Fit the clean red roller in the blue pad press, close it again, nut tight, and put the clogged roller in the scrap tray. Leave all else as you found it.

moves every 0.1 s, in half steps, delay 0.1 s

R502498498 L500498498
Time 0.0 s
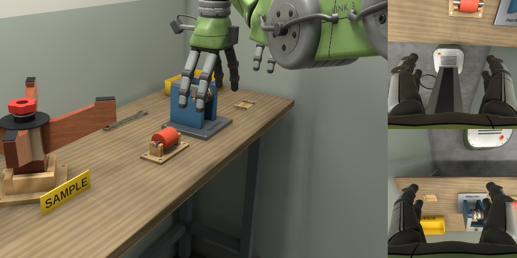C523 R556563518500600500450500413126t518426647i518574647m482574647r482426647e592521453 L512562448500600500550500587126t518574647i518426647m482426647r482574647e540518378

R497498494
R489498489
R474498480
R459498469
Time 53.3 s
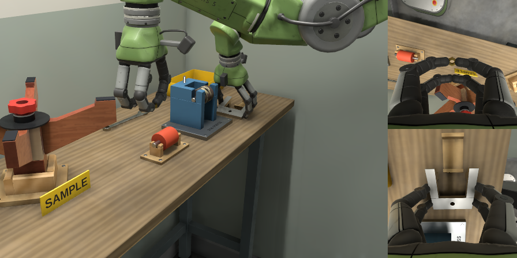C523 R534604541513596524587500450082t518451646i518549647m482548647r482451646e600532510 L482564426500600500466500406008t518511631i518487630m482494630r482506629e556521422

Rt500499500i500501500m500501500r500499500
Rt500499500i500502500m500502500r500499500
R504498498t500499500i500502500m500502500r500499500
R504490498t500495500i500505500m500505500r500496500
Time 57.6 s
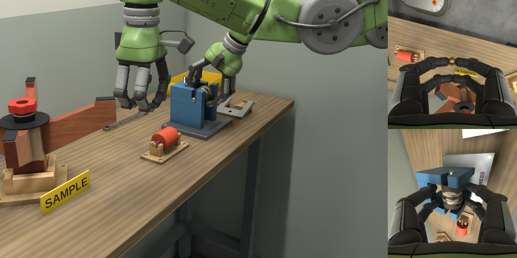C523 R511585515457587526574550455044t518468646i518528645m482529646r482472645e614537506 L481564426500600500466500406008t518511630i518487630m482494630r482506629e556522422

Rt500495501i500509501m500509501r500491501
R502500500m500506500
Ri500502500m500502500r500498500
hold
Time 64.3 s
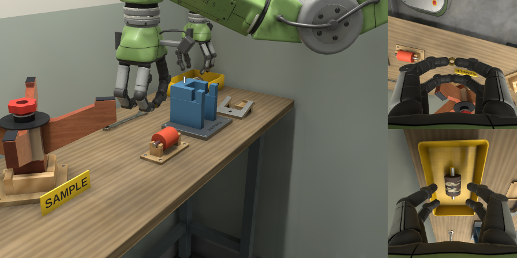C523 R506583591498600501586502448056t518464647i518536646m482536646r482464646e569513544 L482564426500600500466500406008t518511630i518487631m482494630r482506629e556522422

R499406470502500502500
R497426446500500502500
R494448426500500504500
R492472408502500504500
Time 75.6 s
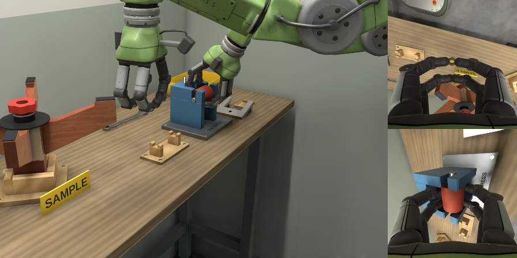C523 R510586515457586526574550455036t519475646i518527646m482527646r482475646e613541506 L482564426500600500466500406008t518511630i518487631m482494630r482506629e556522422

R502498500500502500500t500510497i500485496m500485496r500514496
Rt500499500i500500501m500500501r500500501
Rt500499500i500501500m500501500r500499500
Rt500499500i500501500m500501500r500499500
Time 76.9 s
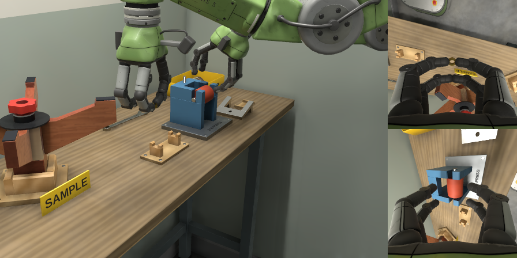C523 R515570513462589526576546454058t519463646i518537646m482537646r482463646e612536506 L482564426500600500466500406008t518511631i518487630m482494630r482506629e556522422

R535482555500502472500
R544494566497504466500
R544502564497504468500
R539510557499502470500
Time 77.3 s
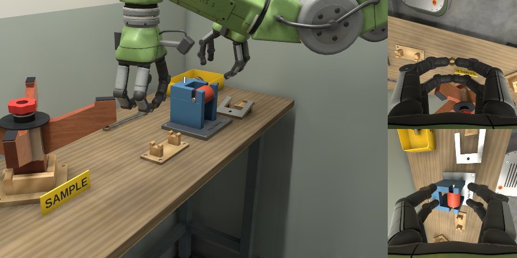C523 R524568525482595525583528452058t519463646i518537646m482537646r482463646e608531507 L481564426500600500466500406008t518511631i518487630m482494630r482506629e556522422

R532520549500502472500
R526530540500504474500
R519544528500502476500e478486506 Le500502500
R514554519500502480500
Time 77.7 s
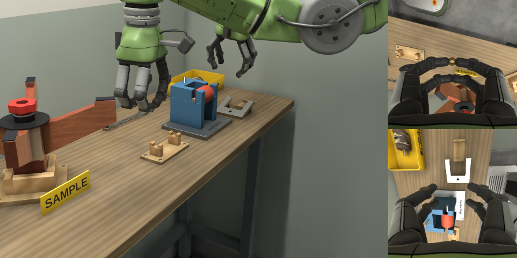C523 R530573535502597524586511450058t519463646i518537646m482537646r482463646e603527509 L482564426500600500466500406008t518511631i518487630m482494630r482506629e556522422

R509558509501502484500
R504556504499502488500
R502542502499500494500
R502528500
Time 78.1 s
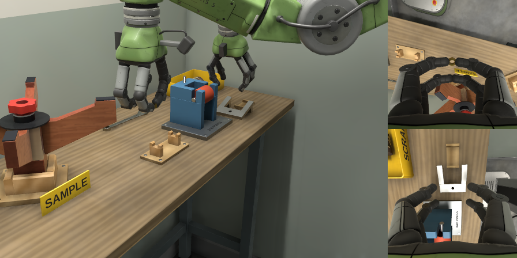C523 R532586537514596523586500449058t519463646i518537646m482537646r482463646e599529510 L481564426500600500466500406008t518511631i518487630m482494630r482506629e556522422

hold
hold
hold
R502500500
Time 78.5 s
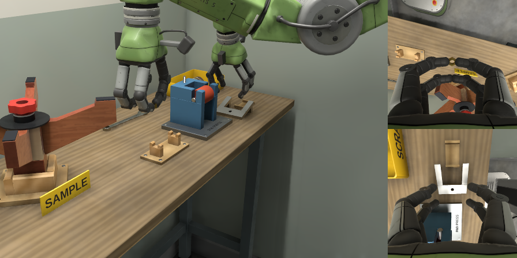C523 R532588537514596524586500449058t519463646i518537646m482537646r482463646e599530510 L482564426500600500466500406008t518511631i518487630m482494630r482506629e556522422

hold
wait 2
R502502502t500494500i500506500m500506500r500494500
R504506502t500488500i500512500m500511500r500489500
R504512504t500484500i500516500m500516500r500484500 Lt500494496i500508496
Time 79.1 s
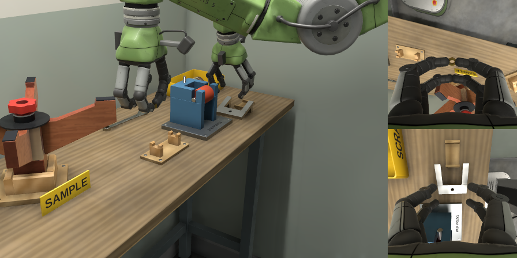C523 R532589537514596524586500449063t519460646i518540647m482540646r482460646e599531510 L482564426500600500466500406008t518511631i518487630m482494630r482506629e556522422

R505518508t500483500i500518500m500518500r500482500
R505522510
R507526509i500507500r500493500
R507528507
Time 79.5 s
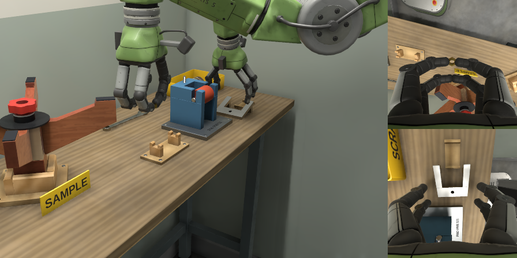C523 R533593539514596524586500449101t519442646i518558647m482558647r482442646e600532510 L482564426500600500466500406008t518511630i518487630m482494630r482506629e556522422

R507530507
R507530507
R507528507
R506524505
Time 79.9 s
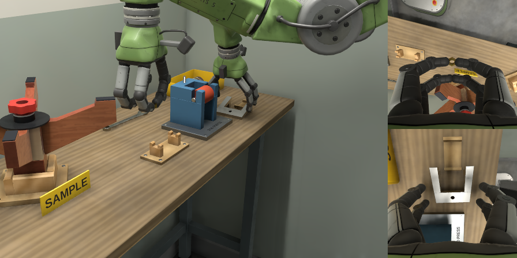C523 R534600540514596524586500449102t519441646i518559647m482559646r482441646e600535510 L482564426500600500466500406008t518511630i518487630m482494630r482506629e556522422

R505520506
R504514504
R502508502
hold
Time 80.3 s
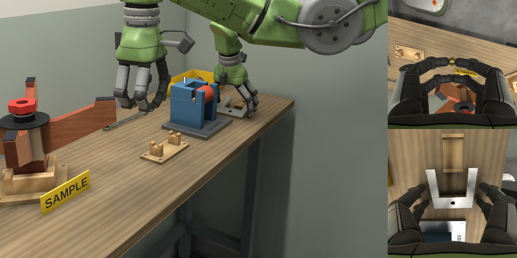C523 R534604541514596524586500449103t519441646i518559647m482559646r482441646e601536510 L482564426500600500466500406008t518511630i518487630m482494630r482506629e556522422

R502500500
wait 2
Rt500507500i500496500m500494500r500505500
hold
Ri500496500m500494500r500505500
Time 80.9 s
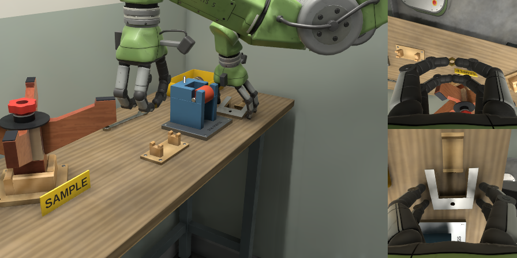C523 R534604541514596524586500449097t519444646i518558647m482557646r482443646e601536510 L482564426500600500466500406008t518511630i518487630m482494630r482506629e556522422

Ri500495500m500494500r500505500
Rm500494500r500506500
Ri500495500m500494500r500506500
Rt500502500i500495500m500499500r500506500
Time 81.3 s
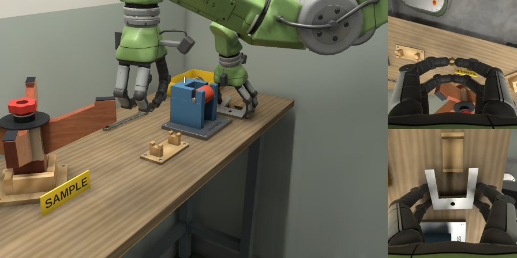C523 R534604541514596524586500449088t519448646i518552647m482551646r482449646e601536510 L482564426500600500466500406008t518511630i518487630m482494630r482506629e556522422

Rt500503500i500495500r500501500
Rt500504500i500500499
Rt500506500i500490500m500488500r500511500
Rt500521499i500467496m500465496r500534496
Rt500536494i500447486m500446486r500553486
R502494500t500540492i500442482m500442482r500558481
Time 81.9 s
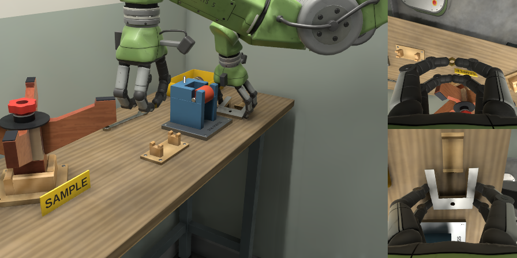C523 R534604541514596524586500449082t519451646i518548646m482549646r482451646e601536510 L482564426500600500466500406008t518511630i518487630m482494630r482506629e556522422

R502488500t500540491
R500472500i500444482r500558481
R502452500
R502432500500506502500
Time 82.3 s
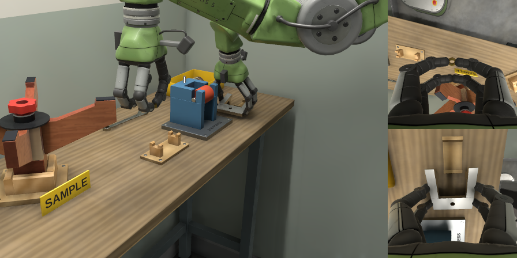C523 R534599542513596524586500449081t519451646i518548647m482548646r482452646e601534510 L481564426500600500466500406008t518511630i518487630m482494630r482506629e556522422

R502418500500520502500
R500414500499534506500 Li499508496
R500418500497546508500 Li499508496
R498422500497552508500 Li499508496
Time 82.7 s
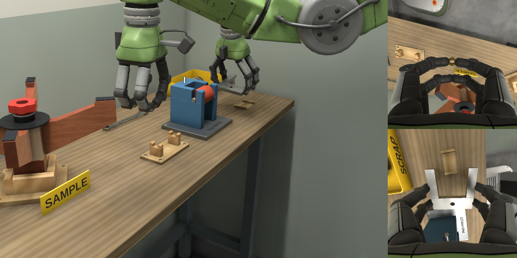C523 R534582541514597519572503431081t519451646i518548647m482548646r482452646e600529511 L482564426500600500466500406008t518511630i518487630m482494630r482506629e556522422

R496428498497554508500 Li499508496
R487436491497556510500 Li499508496
R479442484497556510500 Li499508496
R468454477499554508500 Li499508496
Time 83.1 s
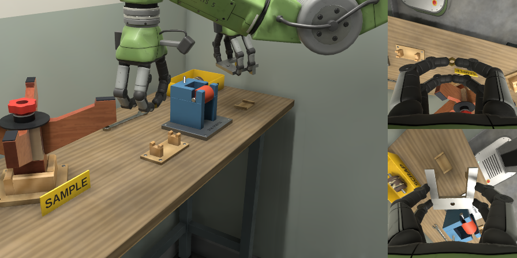C523 R531568539513599511538506408081t519451646i518548647m482548646r482452646e596523513 L482564426500600500466500406008t518511630i518487630m482494630r482506629e556522422

R459466471499554510500 Li499508496
R453480468497554510500 Li499508496
R451488466497554510500 Li499508496
R449494464497554510500 Li499508496
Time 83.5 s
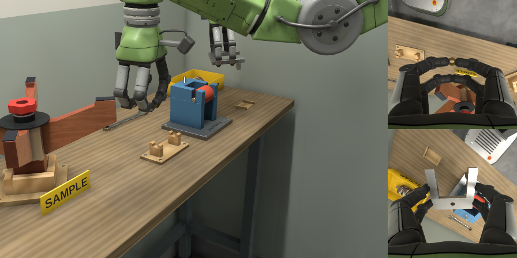C523 R521564533509599505497506400081t519451646i518548647m482548646r482452646e588523513 L481564426500600500466500406008t518511630i518487630m482494630r482506629e556522422

R447496463497554512500 Li499508496
R446496461497552512500 Li498508496
R448496460497548510500 Li498508496
R455500466497538508500 Li498508496
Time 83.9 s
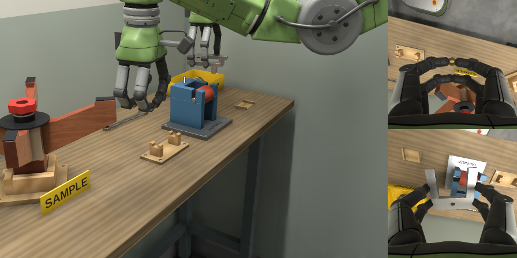C523 R509564524503600501459502409081t519451646i518548647m482548646r482452646e579527513 L481564426500600500466500406008t518511630i518487630m482494630r482506629e556522422

R464510473499524506500 Li498508496
R476516482498512504500 Li498508496
R491518493 Li498508496
R500514498 Li498508496
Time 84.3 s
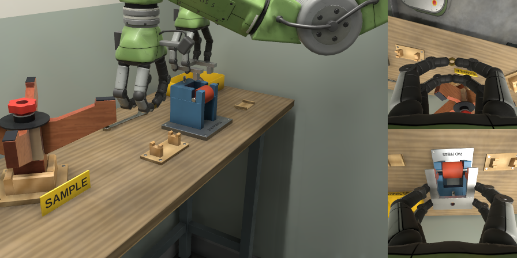C523 R502567520501600500448500415081t519451646i518548647m482548646r482452646e574531512 L481564426500600500466500406008t518511630i518487630m482494630r482506629e556522422

Li498508496
Li498508496
Li498508496
Li498508496
Li498508496
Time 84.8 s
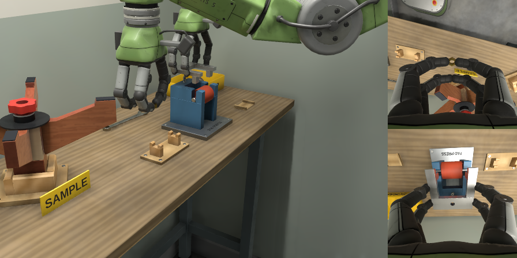C523 R502568520500600500448500415081t519451646i518548647m482548646r482452646e574532512 L481564426500600500466500406008t518511630i518487630m482494630r482506629e556522422

Li498508496
Li498508496
Li498508496
Li498508496
Li498508496
R502500502 Li498508496
R504506502 Li498508496
R504512500 Li498508496
R502516500 Li498508496
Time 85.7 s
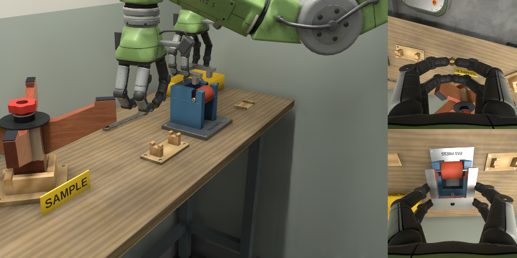C523 R502570520500600500448500415081t519451646i518548647m482548646r482452646e575533512 L481564426500600500466500406008t518511630i518487630m482494630r482506629e556522422

R502516500 Li498508496
R504516502e504504500 Li498508496
R504514502e504504500 Li498508496
R502512500e504504500 Li498508496
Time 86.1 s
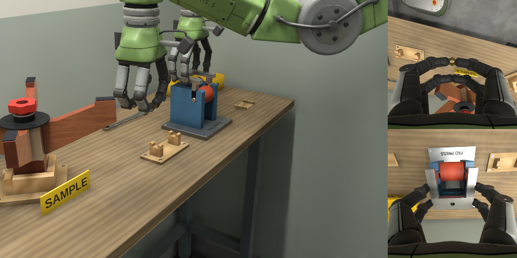C523 R502574520500600500448500415081t519451646i518548646m482548646r482452646e576534512 L481564426500600500466500406008t518511630i518487630m482494630r482506629e556522422

R502512500e502504500 Li498508496
R502510500e502502500 Li498508496
R504508502 Li498508496
Lt501494496i498508496
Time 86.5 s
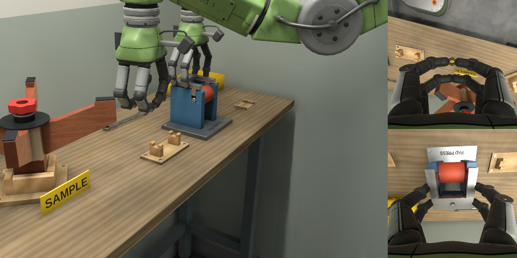C523 R502577520500600500448500415081t519451646i518548646m482548646r482452646e576535511 L481564426500600500466500406008t518511630i518487630m482494630r482506629e556522422

Li498508496
Li497508497
Lt500495497i498508497
R502500500t500521498i500469496m500469496r500532496 L505498506500498500500i498508496
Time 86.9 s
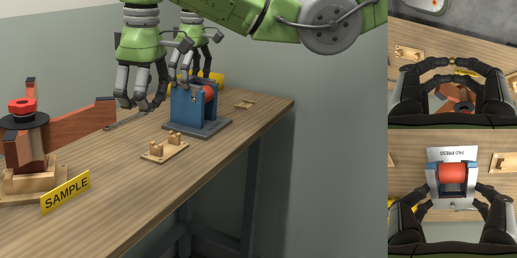C523 R502577520500600500448500415081t519451646i518548646m482548646r482452646e576535512 L481564426500600500466500406008t519511630i518487631m482494630r482506629e556522422

Rt500499500i500500501m500500501r500500501 L505498514500494500500i498509496
R502500500500498500500i500501500m500501500r500499500 L507498530500488500500i498509496
Rt500499500i500501500m500501500r500499500 L510500547500482500500i498509496
Rt500499500i500501500m500501500r500499500 L512500563500474502500i498509496
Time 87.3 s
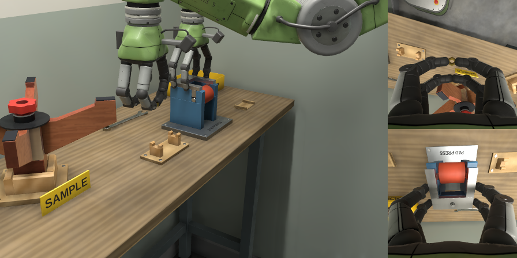C523 R502577520500600500449500414086t519449646i518551647m482551647r482449647e576535512 L482564431500600500473500404008t519511630i518487631m482494630r482506629e556523423

Rt500498500i500502500m500502500r500499500 L514498573500466502500i498509496e499506510
R504494500t500492500i500508500m500508500r500493500 L515498577502462500500i498509495e497502512
R504484500t500493500m500507500r500493500 L517500575502462500500i498509495e493500513
R504468502t500496500i500504500m500504500r500496500e498494500 L514500571502462500500i498509495e491498515
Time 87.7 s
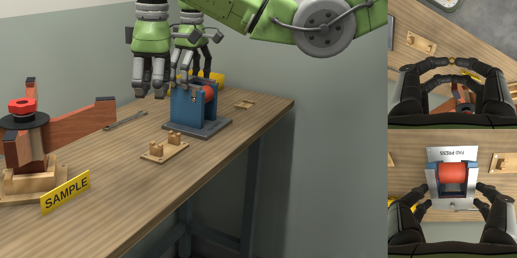C523 R502577520500600500449500414096t519444646i518555647m482555647r482445647e576534511 L485564446500600499498499400008t519511630i518487631m482494630r482506629e555524425

R504452502e492498503 L514498569502462500500i498509496e489496515
R509446507t500501500e488500501 L514498569502462500500i498509496e487498517
R520448518 L514500567502462500500i498509496
R537462535 L514500565500462500500i498509496
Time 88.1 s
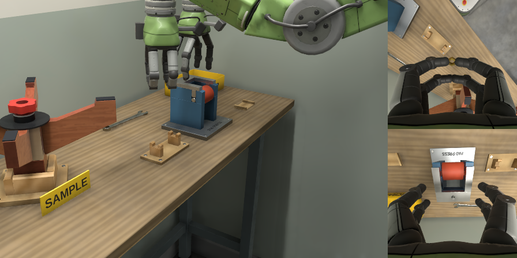C523 R504567521499600500449500414099t519442646i518558647m482557647r482443647e576531512 L487564462500600500526500403008t519511630i518487630m482494630r482506629e553524429

R556482549 L514498567500462500500i498509496
R567492560 L514498567502462502500i498509495
R572496568 L514498567502462502500i498509495
R574498570 L514498565502462500500i498509495
